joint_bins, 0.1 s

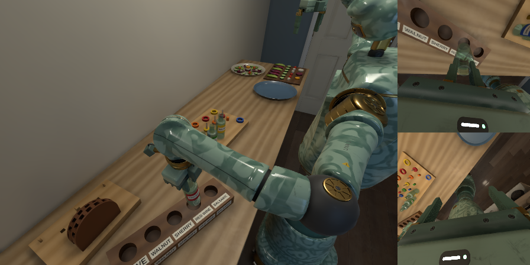R joints 164 57 -115 107 -106 149 -156, 310 -302 461, 0 0 -100, -56 -83 0, 110. L joints 120 91 -108 91 -118 117 -35, 368 542 194, 2 -20 -98, 5 -98 20, 24. Torso joints 382. Base. Camera 131 814 653, 47 -64 -61, -82 -58 -2

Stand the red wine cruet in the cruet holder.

128 128 128 128 128 128 128 255 127 128 128 128 129 126 129 1 128 128 128 128
